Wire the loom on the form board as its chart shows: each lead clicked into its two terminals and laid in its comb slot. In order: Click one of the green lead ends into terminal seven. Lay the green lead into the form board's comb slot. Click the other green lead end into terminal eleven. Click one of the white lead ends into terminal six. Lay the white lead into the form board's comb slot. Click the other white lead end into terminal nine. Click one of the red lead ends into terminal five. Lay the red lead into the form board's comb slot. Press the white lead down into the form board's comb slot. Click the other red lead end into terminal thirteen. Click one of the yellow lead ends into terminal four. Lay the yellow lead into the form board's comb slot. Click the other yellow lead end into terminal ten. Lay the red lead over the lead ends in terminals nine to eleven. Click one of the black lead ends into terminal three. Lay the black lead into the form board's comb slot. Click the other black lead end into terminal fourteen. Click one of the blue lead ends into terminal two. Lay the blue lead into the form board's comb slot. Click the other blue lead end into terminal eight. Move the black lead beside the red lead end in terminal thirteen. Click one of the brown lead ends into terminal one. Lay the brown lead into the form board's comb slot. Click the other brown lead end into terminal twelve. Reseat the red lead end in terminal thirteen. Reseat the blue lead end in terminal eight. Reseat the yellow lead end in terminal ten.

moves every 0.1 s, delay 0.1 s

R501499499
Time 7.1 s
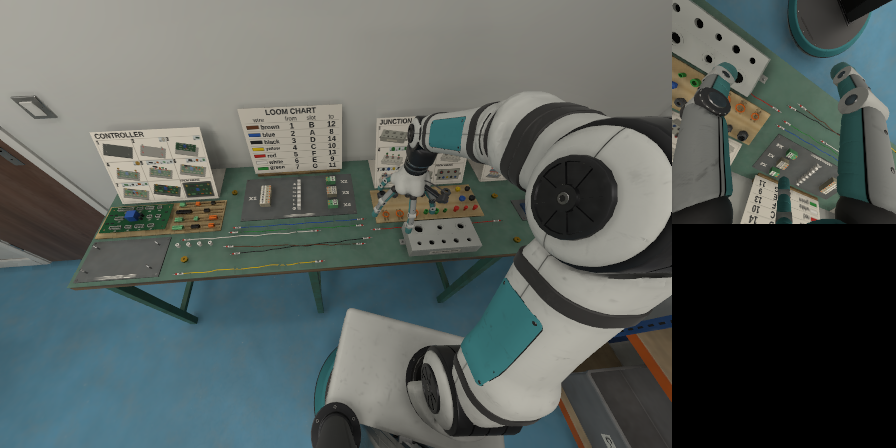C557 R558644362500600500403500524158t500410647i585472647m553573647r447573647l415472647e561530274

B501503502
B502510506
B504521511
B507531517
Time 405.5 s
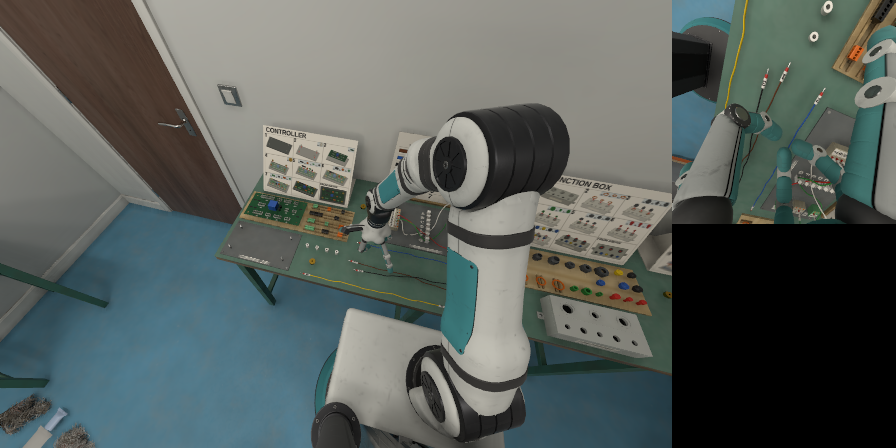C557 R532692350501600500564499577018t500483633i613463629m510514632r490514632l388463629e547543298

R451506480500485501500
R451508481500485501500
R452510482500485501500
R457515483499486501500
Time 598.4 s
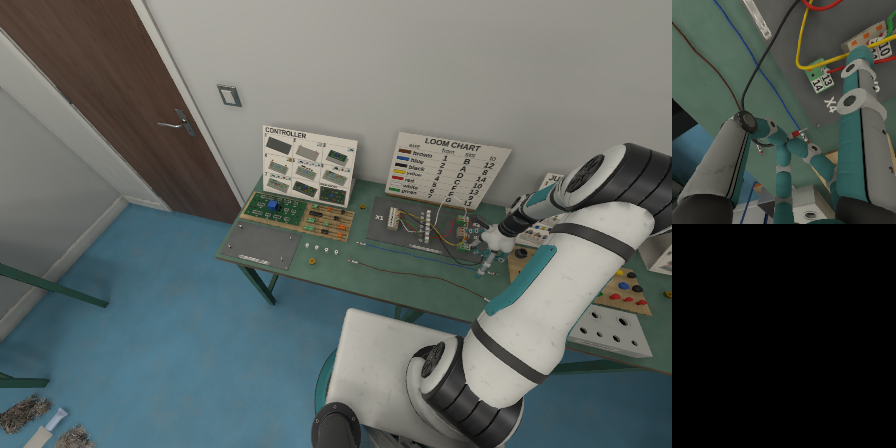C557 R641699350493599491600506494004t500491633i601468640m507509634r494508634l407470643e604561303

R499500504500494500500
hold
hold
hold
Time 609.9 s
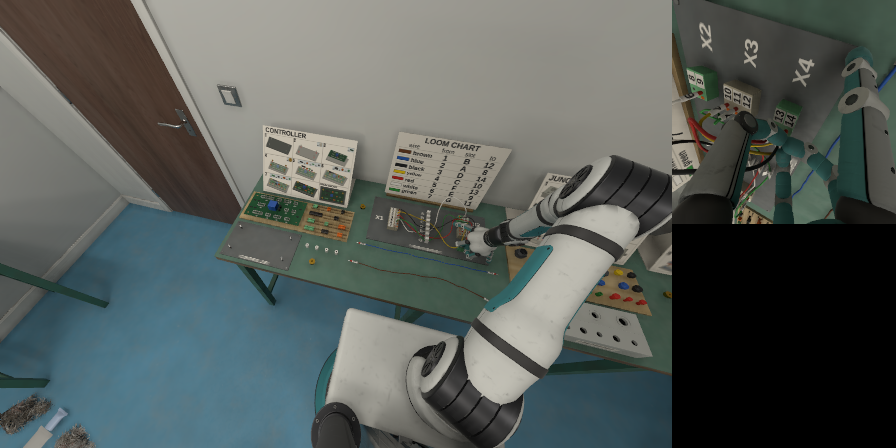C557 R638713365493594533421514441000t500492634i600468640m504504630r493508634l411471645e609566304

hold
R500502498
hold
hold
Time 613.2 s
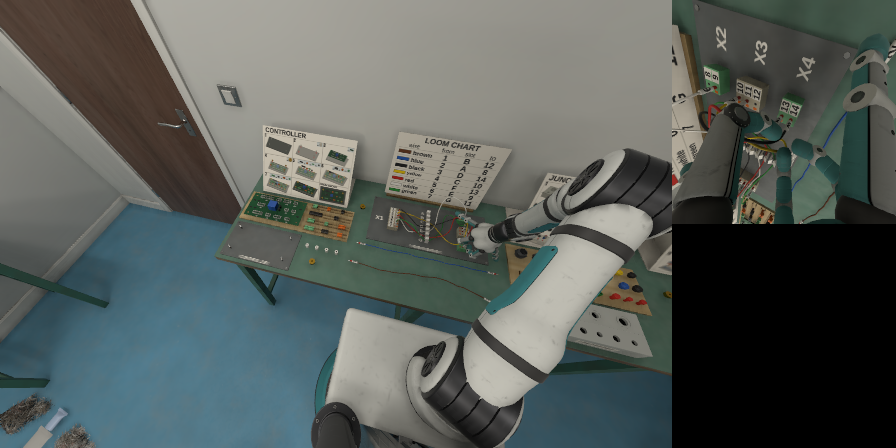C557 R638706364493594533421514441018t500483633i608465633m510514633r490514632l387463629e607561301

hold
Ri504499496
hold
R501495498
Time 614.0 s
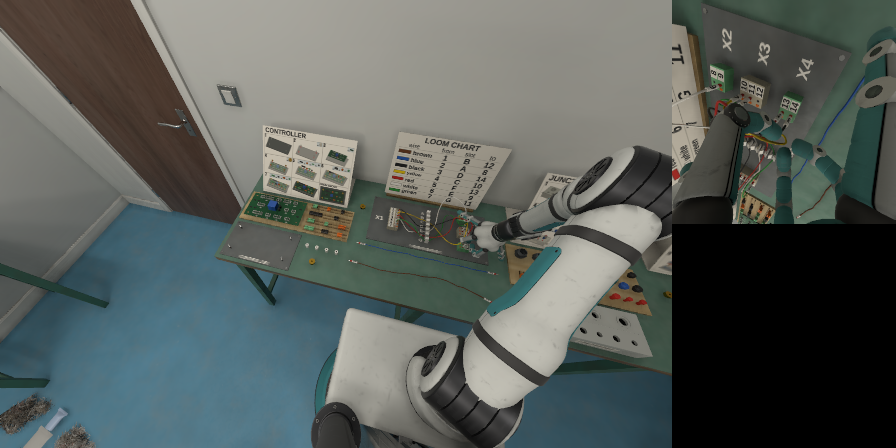C557 R638700363492595531424514437018t500483633i613464629m510514633r490514632l387463629e606557299

R502474498490474496500
R501472500488467493500
R497474503489464491500
R492480507492461492500
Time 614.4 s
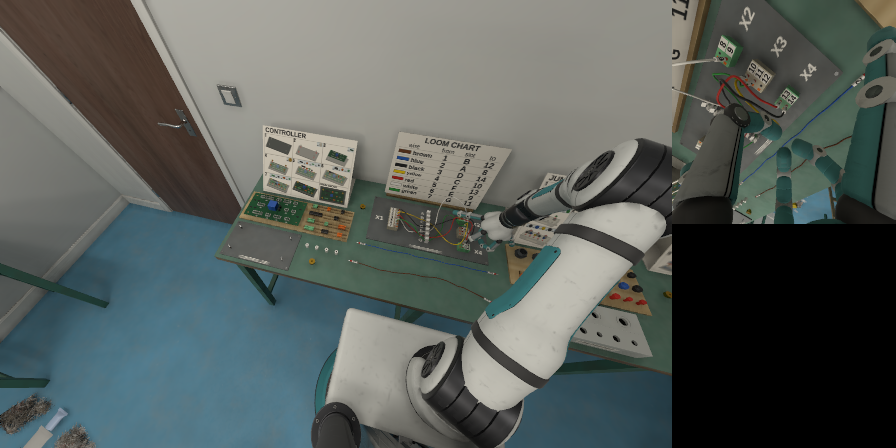C557 R639689363492599512460508408018t500483633i613464629m510514633r490514632l387463629e601554299

R487487510495459495500
R484494513497458498500
R482498516499458499500
R481499517500459499500
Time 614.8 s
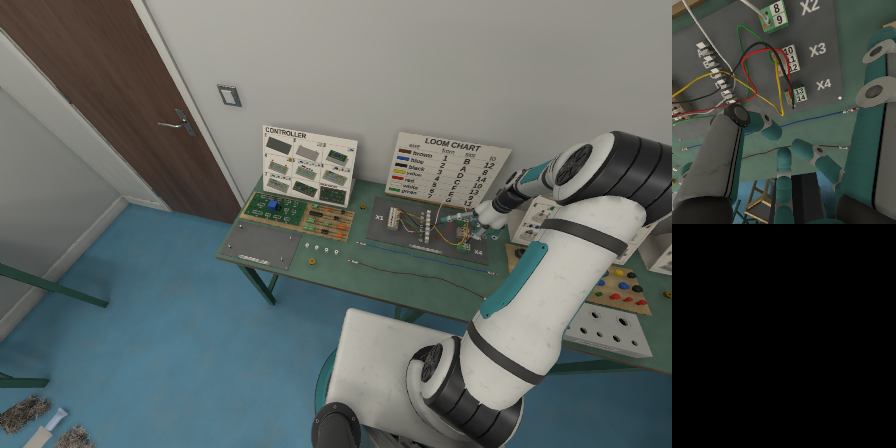C557 R632686368493600502522504403018t500483633i613464629m510514633r490514632l387463629e597555303

R480499517500459498500
R480500517500458498500
R480499517500458499500
R480499516501458499500
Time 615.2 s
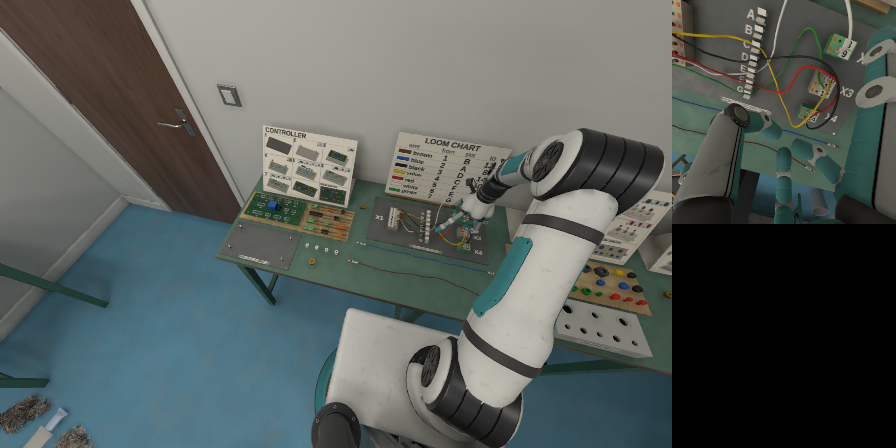C557 R624686376495600498575502434018t500483633i613464629m510514633r490514632l387463629e592557307

R480499516501458499500
R480500516501458499500
R481499517502457499500
R481499517502457499500
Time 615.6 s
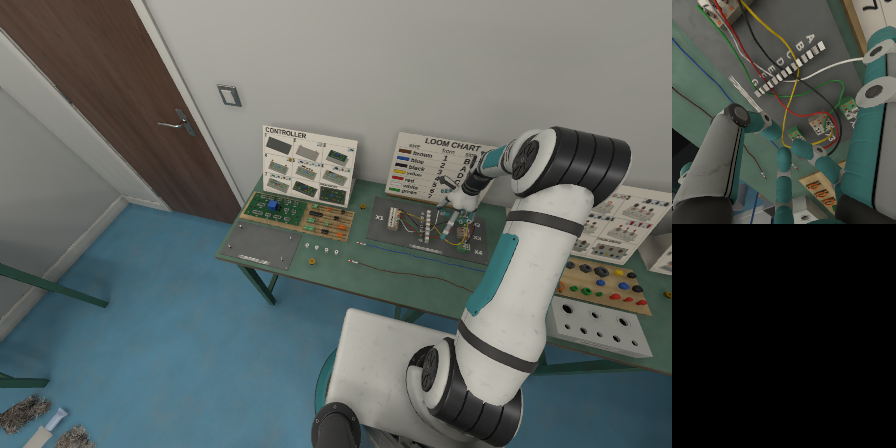C557 R615686383499600498600501492018t500483633i613464629m510514633r490514632l387463629e587559311

R481499516502458499500
R485499512502467500500
R493499506501484500500
R499499500
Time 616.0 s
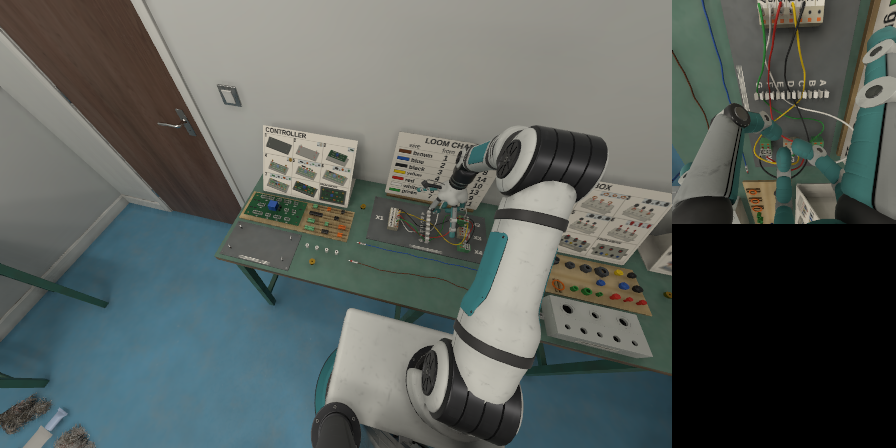C557 R609686389500600500593500537018t500483633i613464629m510514633r490514632l387463629e584560313

hold
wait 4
R501499498
hold
hold
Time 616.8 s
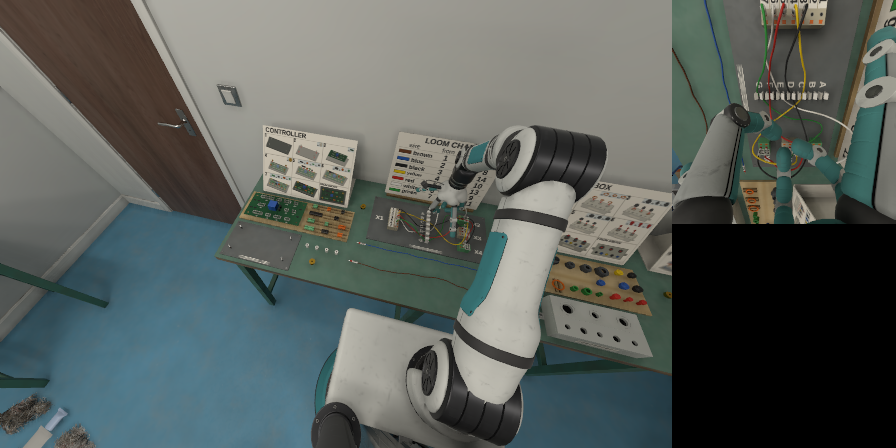C557 R609686388500600500593500537018t500483633i613464629m510514633r490514632l387463629e584559313

hold
Rt500507505i498501502m497495500r503495500l499500499
Ri488503509l507502506
Rt500506505m496495501r503495501
Rt500506504i488504509m496496500r504496500l508503506
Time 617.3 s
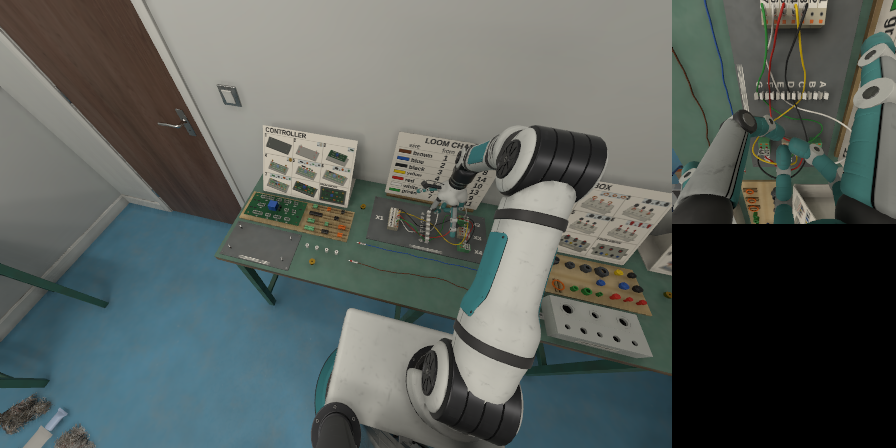C557 R609686388500600500593500537007t500489639i604466636m507509633r492509633l391465633e584559313

Rt500507503i488504508m496496500r504496500l506502504
Rt500508501i487504507m496496500r504496500l506502504
Rt500505500i487504507m496496500r504496500l506502504
Rt500502500i487504506m495496500r505496500l505502503
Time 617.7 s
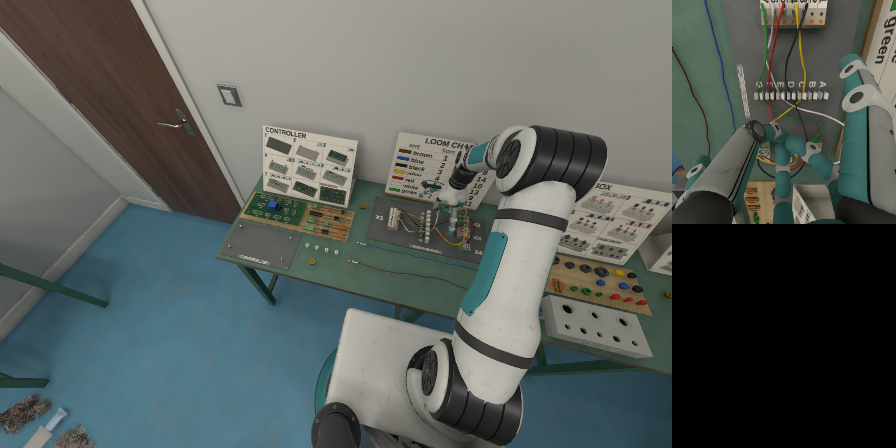C557 R609686388500600500593500537000t500496642i589471645m506506636r494506636l399467638e584559313

Ri487505505m495496500r505496500
Ri487505505
Ri486505504m495496499r505496499
Ri486504503m495497499r505497499
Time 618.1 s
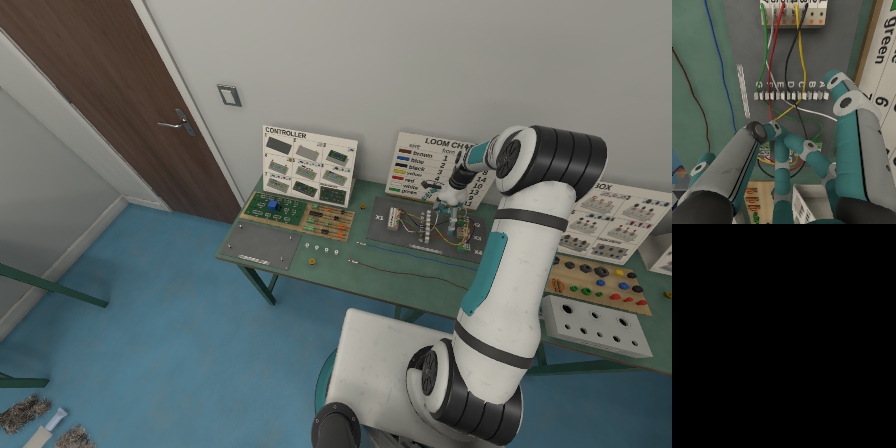C557 R609686388500600500593500537000t500494644i574476651m506504638r494504638l402469640e584559313

R503499501500498500500t500503498i492502502m496499500r504499500
R515498509500489500500t500501500i492502501m496499500r504499500
R528497518500479500500t500500502i492503501
R534497522501475501500t500499502i492503501m496499500r504499500
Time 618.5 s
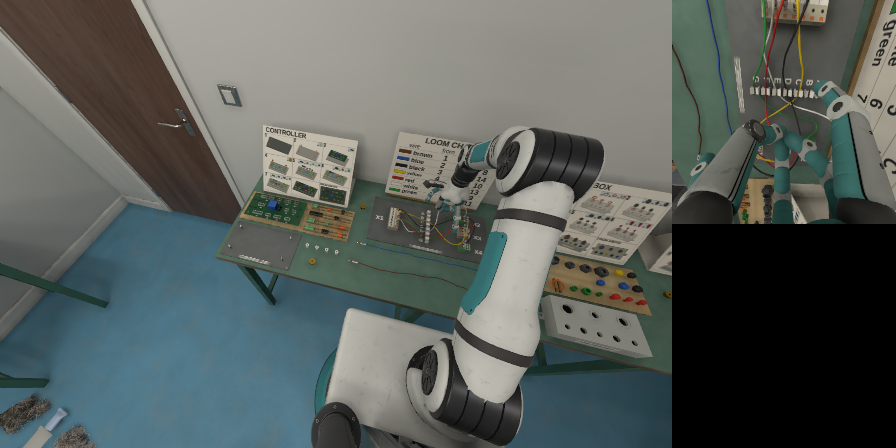C557 R615686393500600500586500551000t500492646i562480653m506504641r494504641l402469640e587563315

R534497522501475501500i492503501
R530497519500478500500i492503500m496499500r504499500
R525498516500481499500i492503500
R523500514501483499500i492503500
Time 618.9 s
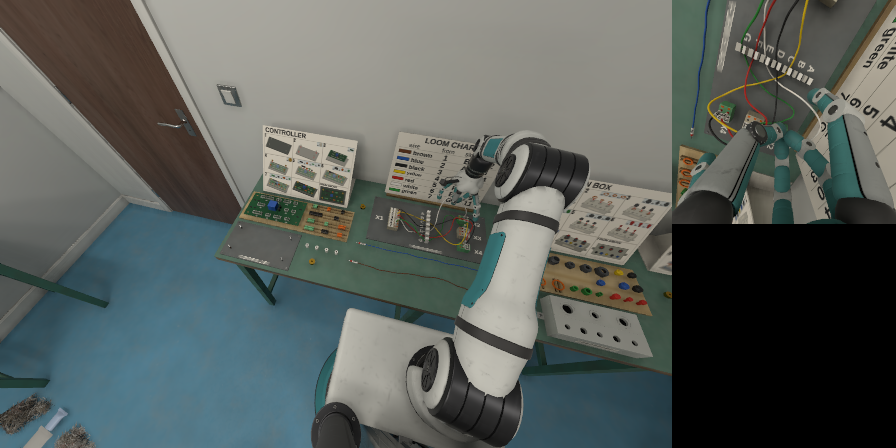C557 R628685401500600499564501577000t500491647i553483654m506504643r494504642l402469640e593574319

R522501514501484500500i492502500m496499500r504499500
R521502514501484500500i492502499
R519503513500485500500i492502499
R513508508500490500500i492503499m497500500r504500500
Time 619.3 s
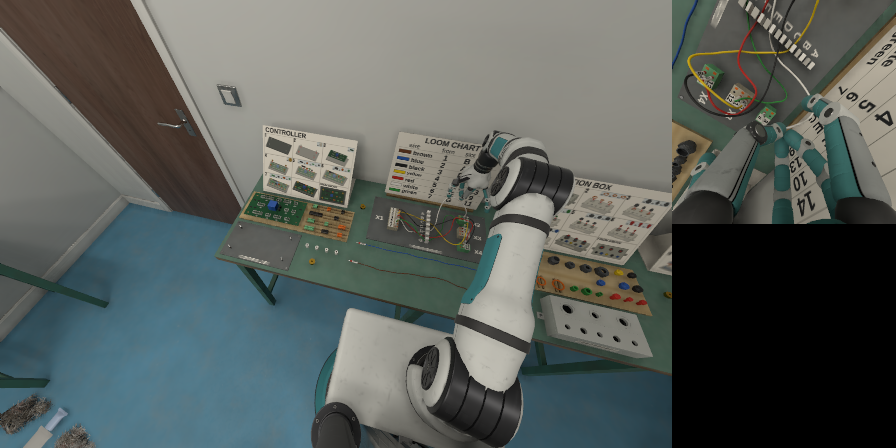C557 R637686408499600500544500590000t500491647i543486653m506504644r494504644l402469640e597585322

R506512503i492503499m497501500r503500500
R502508500501499499500i492503498m497501500r503501500
Ri492502498m497501501r502501501
Ri492502498
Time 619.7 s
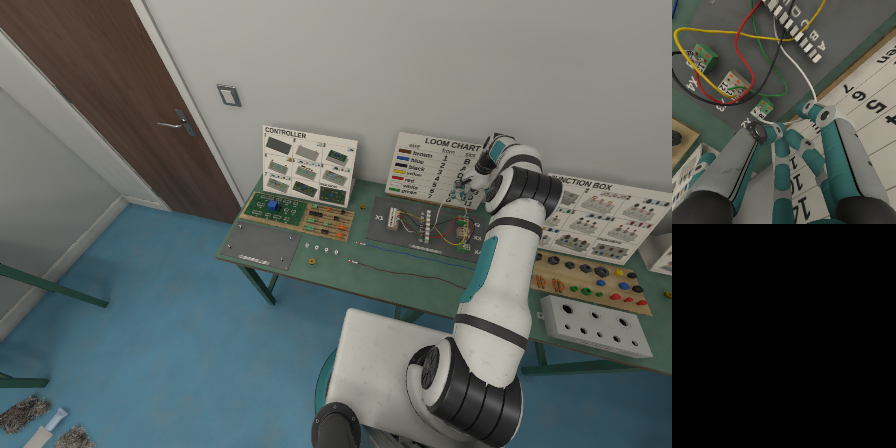C557 R639690409500600500541500591001t500491647i534489651m507505646r494505646l402469640e598589323

Ri493502498m498501501r502501501
hold
Ri497501498
R499502499i498501498
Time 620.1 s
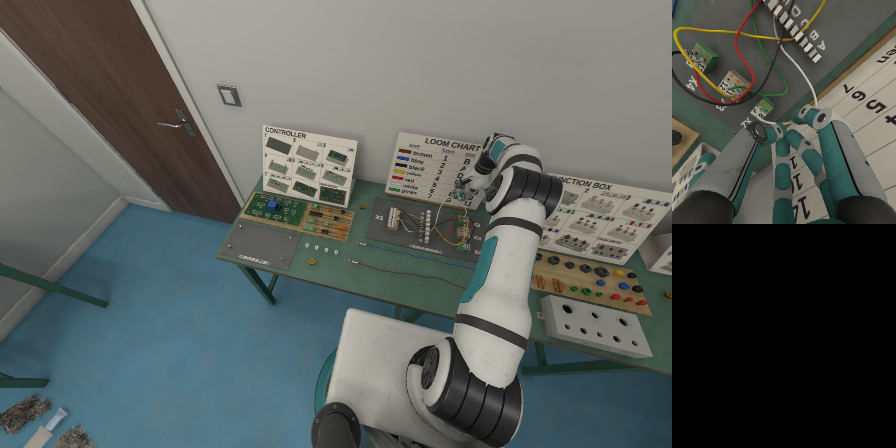C557 R639690409500600500541500591002t500491647i527491649m507507647r493507647l402469640e598588323

R499508499i498501498
R499513499i497501498
R498515499
R497515500
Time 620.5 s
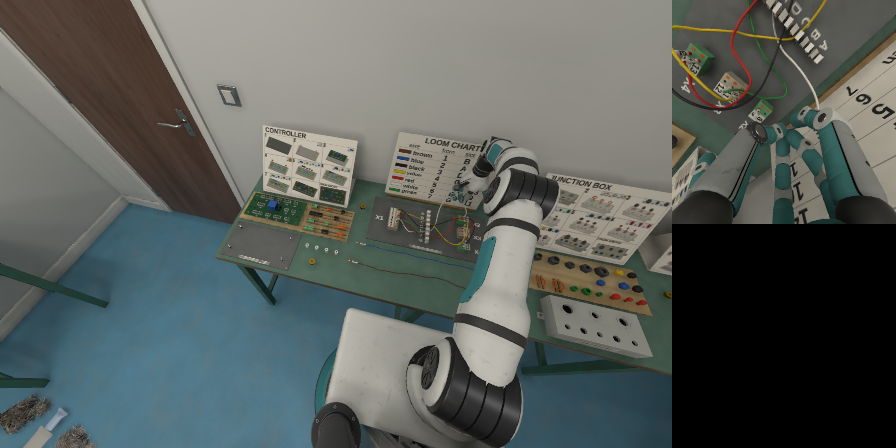C557 R638696409500600500541500591002t500491647i523492647m507507647r493507647l402469640e598591324

R497516500
R497517500
R497516500
R498516499
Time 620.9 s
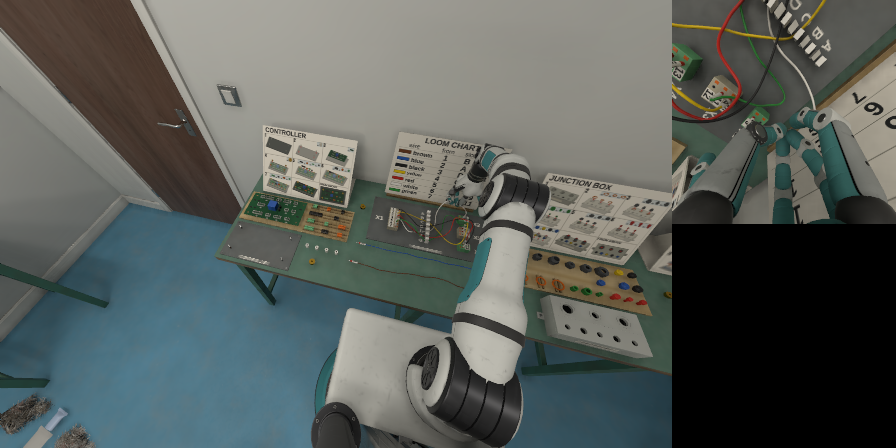C557 R637702410500600500541500591002t500491647i523492646m507507647r493507647l402469640e598596325

R499516499
R499516498
R500516498
R500515497
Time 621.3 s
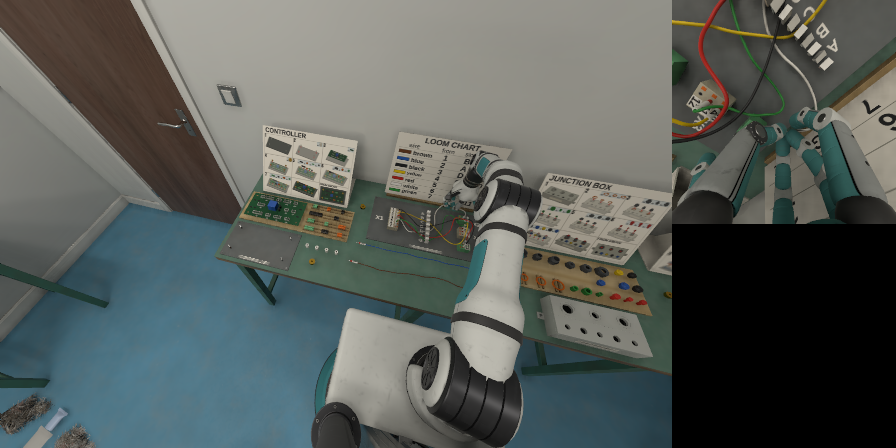C557 R636710410500600500541500591002t500492647i523492646m507507647r493507647l402469640e598601326

R501514497
R501512497
R501511497
R501510498
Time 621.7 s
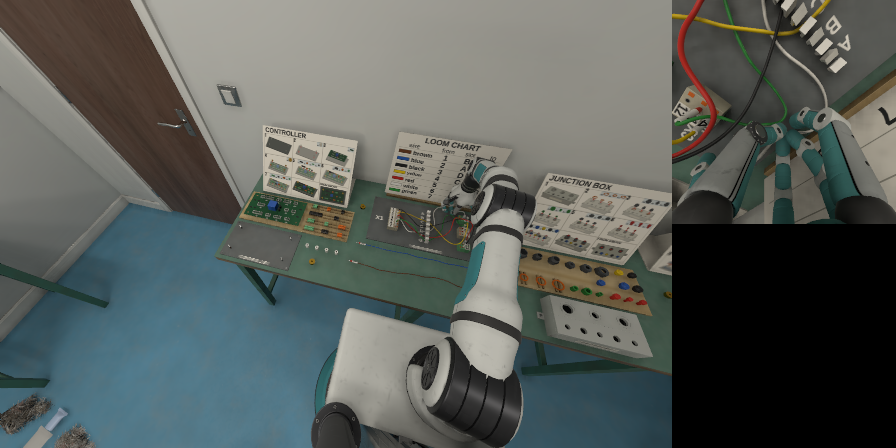C557 R637716409500600500541500591002t500492647i523492646m507507647r493507647l402469640e599605326

R501510498
R501508497
hold
hold
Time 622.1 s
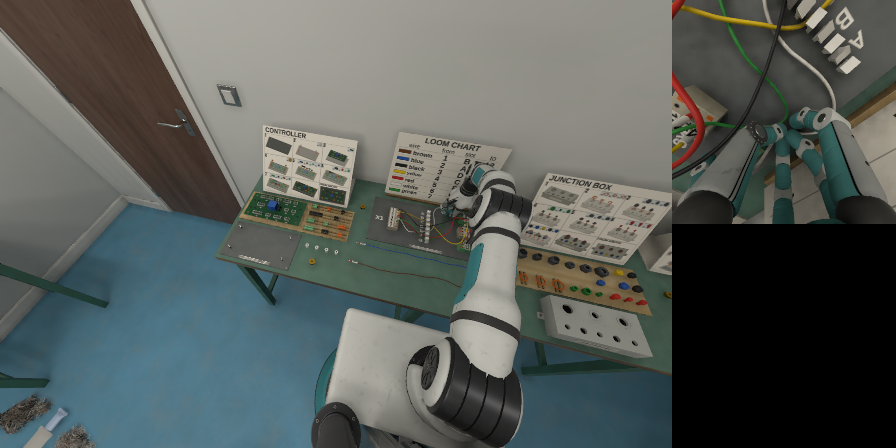C557 R637719408500600500541500591002t500492647i523492646m507506647r493507647l402469640e599608326

hold
R500493499
R500487499
R500483499
R499482498
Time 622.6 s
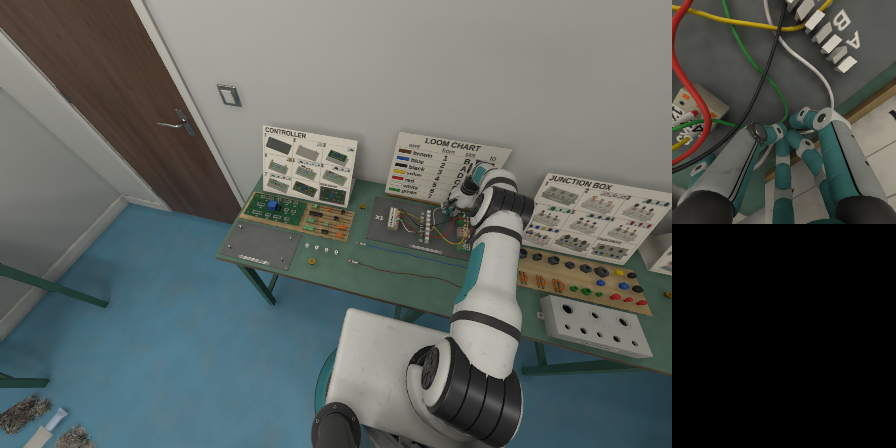C557 R637715408500600500541500591002t500491647i523492646m507506647r493507647l402469640e599604326

R499475499
R499469498
R500465498
R499464497
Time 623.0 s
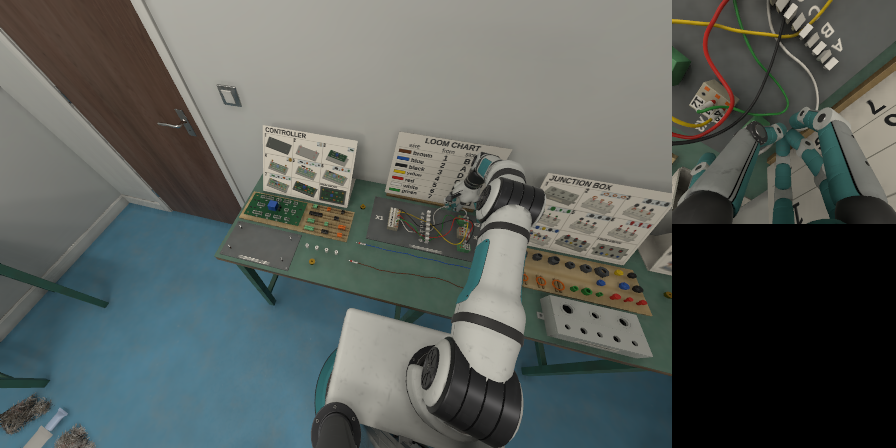C557 R637705408500600501541499591002t500491647i523492646m507506647r493507647l402469640e598594325

R496465496499501501500
R491468494499503501500
R482479488500506500500
R474488483500509500500
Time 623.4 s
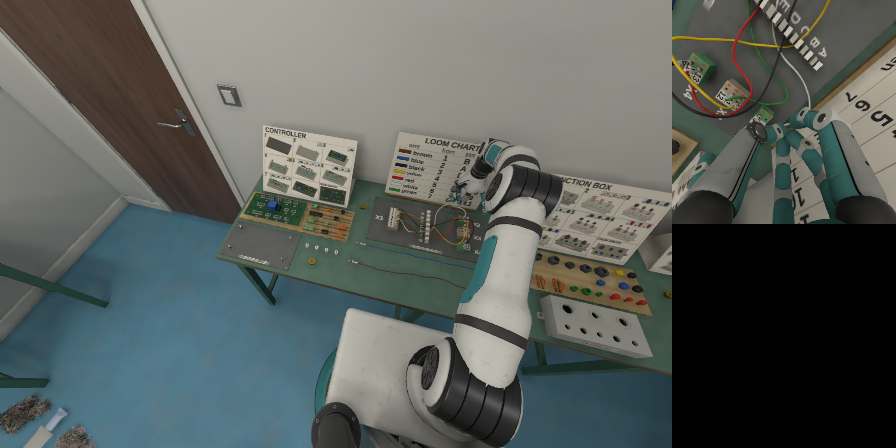C557 R634691407500600500544500590002t500492647i523492646m507507647r493507647l402469640e595582322

R470493481500510500500
R472495482500509500500
R483497488500506500500
R495499495
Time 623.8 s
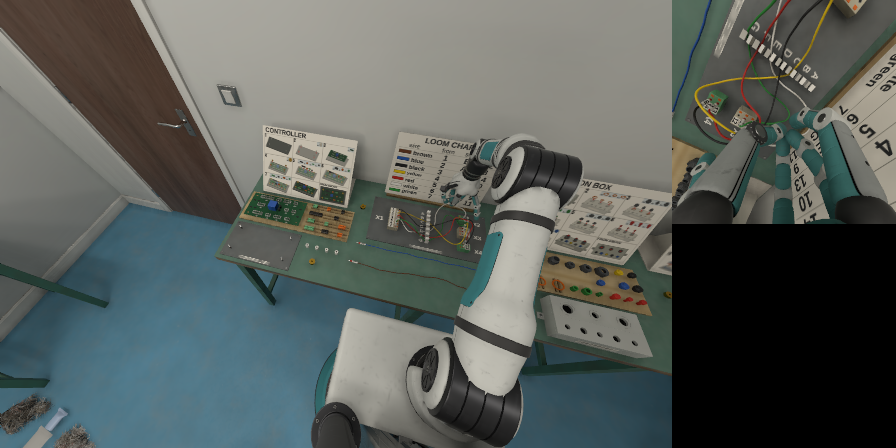C557 R623688399500600501555499583002t500491647i523492646m507507647r493507647l402469640e591571318

R500500499
hold
hold
hold
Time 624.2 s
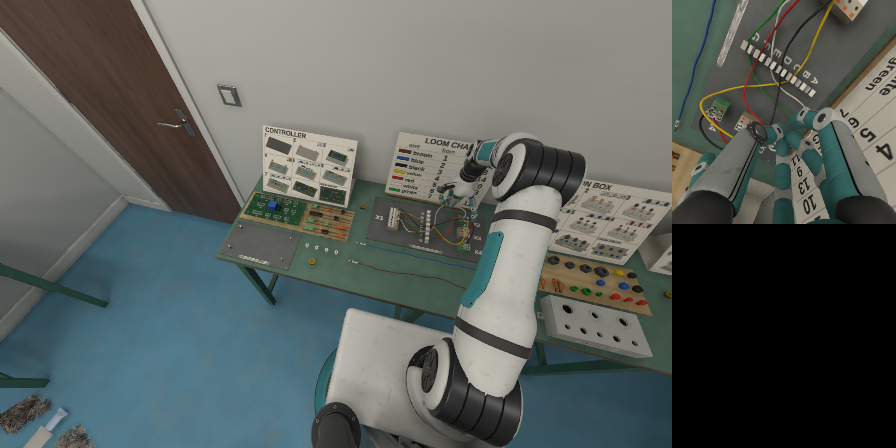C557 R622689399500600500556500583002t500492647i523492646m507507647r493507647l402469640e590571318

R480500491500499501500t500481500i563480500m501505485r499504485l486495490
R461502483500498501500t500466498i590471483m503507485r497507485l485495489
R452503480500496500500t500474494
R452503480500495499500t500491490r497506497
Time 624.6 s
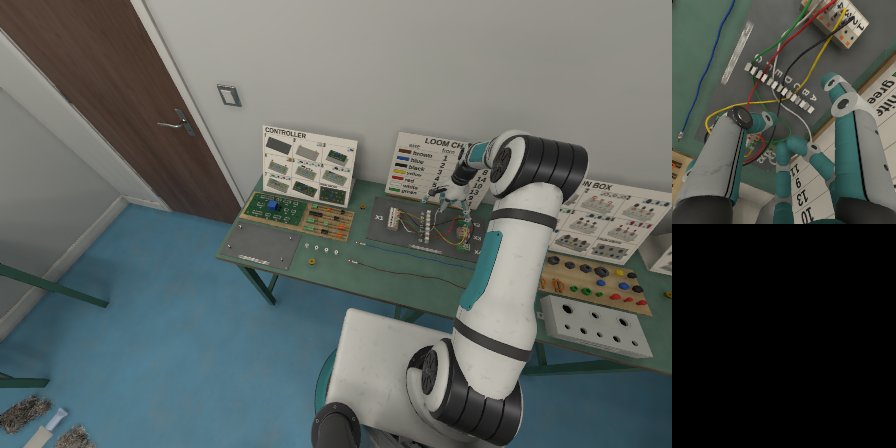C557 R609690394499600500553500584027t500464645i601467639m508511633r492511633l389464631e584564316

R453504480500495500500t500504488
R453504480499494501500t500508491
R453504480499494501500t500509495
R453503480500494500500t500509499
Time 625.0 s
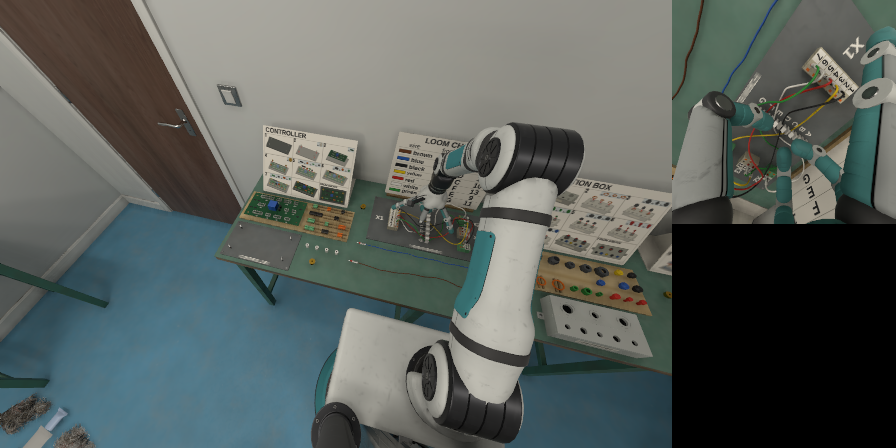C557 R588692385500600500546500589026t500471633i612464629m510513633r490514633l388464629e575558314

R454503480500494500500t500507500
R454504480500494501500t500506500
R455507480500494501500t500506500
R456509481500495501500t500501500
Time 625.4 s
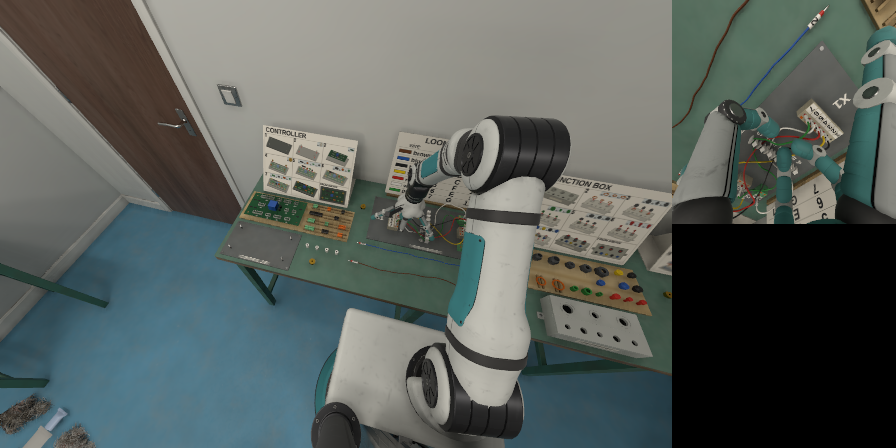C557 R568694377500600500538500593020t500480633i613464629m510513633r490514633l388464629e565553311

R461515483500495501500t500503498i498500502m498498498r502497498l502500502
R466520485500495500500t500502500i500500499m500501500r500500499l499500500
R471524487500495500500r500501500
R474525488500495501500m501501501r499501501
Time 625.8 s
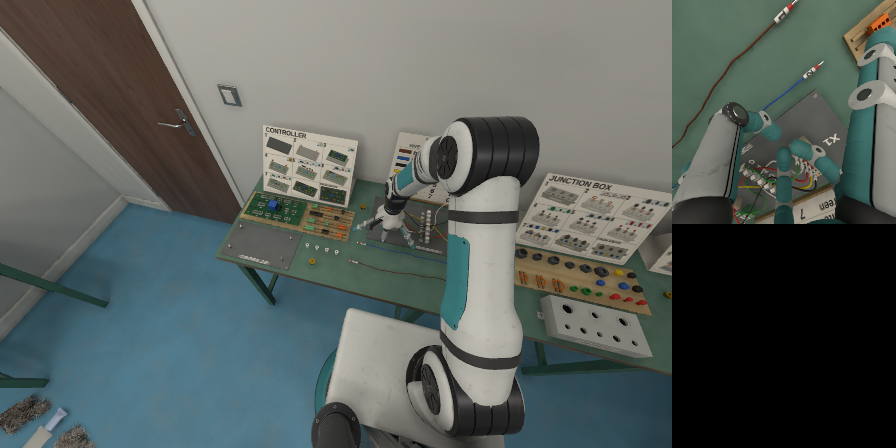C557 R552704370500600500530500595018t500483633i610464632m509514632r491514632l387464629e557556313

R481524491500497501500
R488521494500498501500i502499498
R495512496
hold
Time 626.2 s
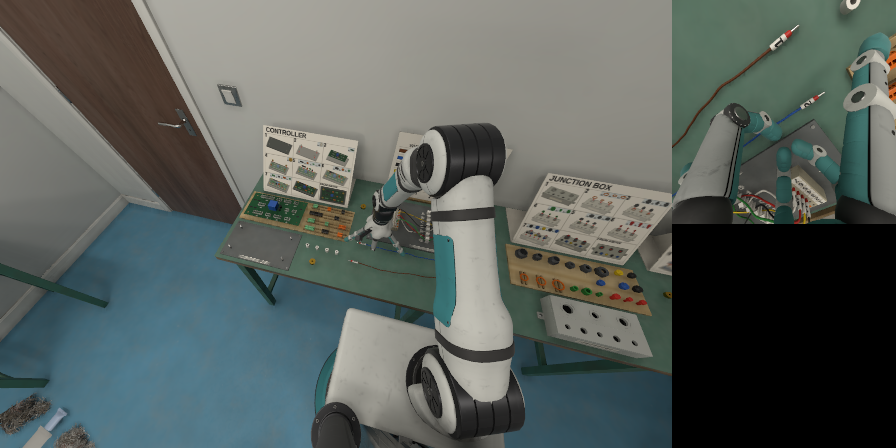C557 R547712368499600499528501596018t500483633i609465633m510514633r490514633l387464629e554561317

Ri504499496
hold
R499500500
R492507503i502499498
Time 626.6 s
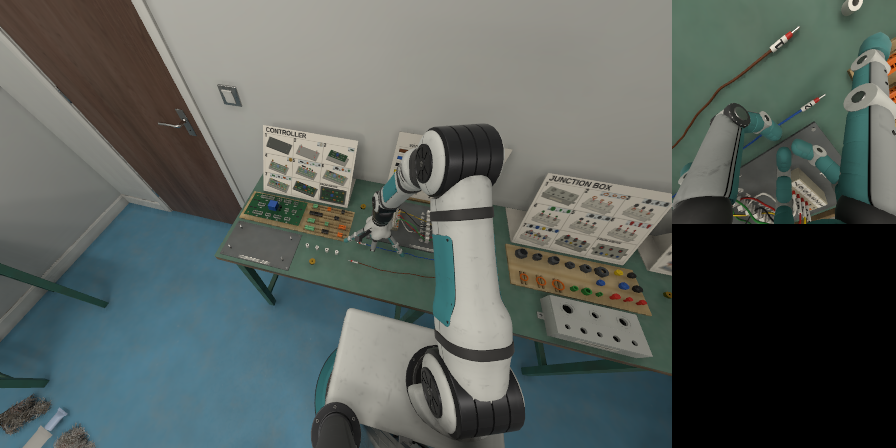C557 R547712368499600500528501596018t500483633i609465633m510514633r490514633l387464629e554561317

R484514506500500499500
R480517507
R482515506i504499496
R488513503501500500500
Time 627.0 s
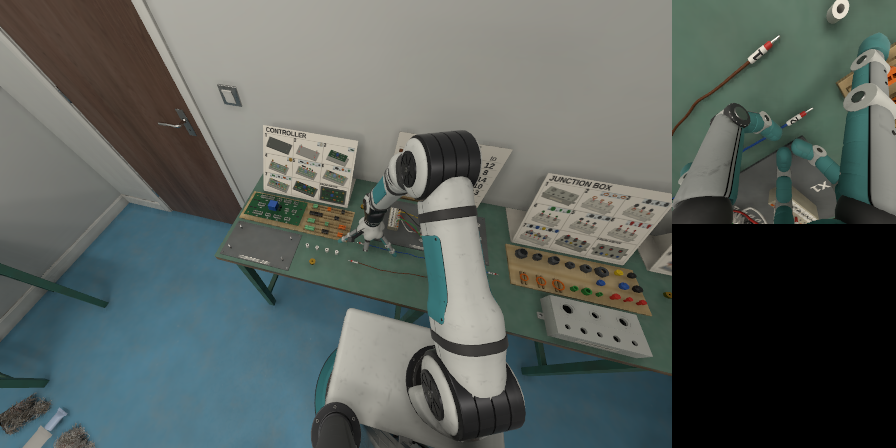C557 R539718371500600499528501596018t500483633i609464633m510514633r490514633l387464629e549567321

R494511501
R497510500
R499509500
R500506500
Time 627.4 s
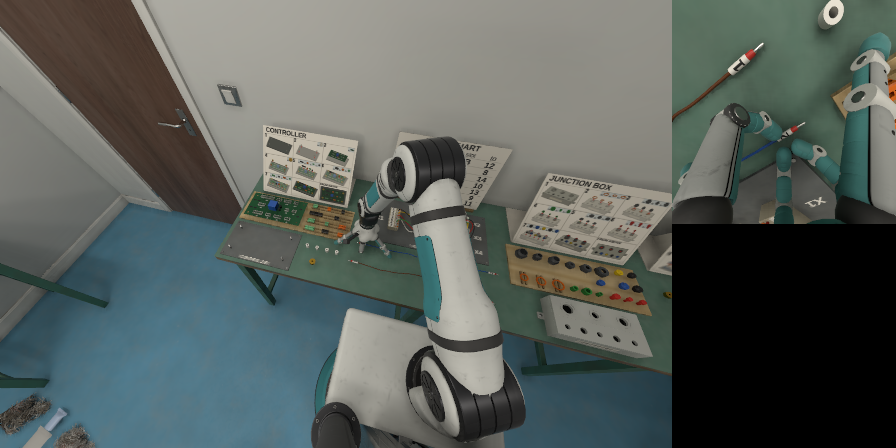C557 R537724372500600500528500596018t500483633i609465633m510514633r490514633l387464629e547571323

R501504499
R501503499
R501503499
hold
